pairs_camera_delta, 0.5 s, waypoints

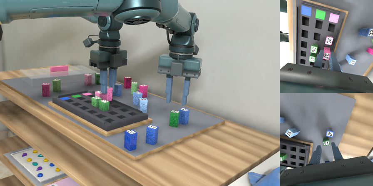R 103 18 883, -6 95 29, 94 15 -29, 34. L -101 -14 983, -7 95 29, 72 -16 68, 20. Base. Camera 358, 6 -96 -29

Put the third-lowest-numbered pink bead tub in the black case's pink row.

R: position x=+0 y=+0 z=+0 rotation rx=+0.0 ry=+0.0 rz=-0.1 | L: position x=+0 y=+12 z=+3 rotation rx=+0.0 ry=-0.1 rz=+0.0 grip=-10
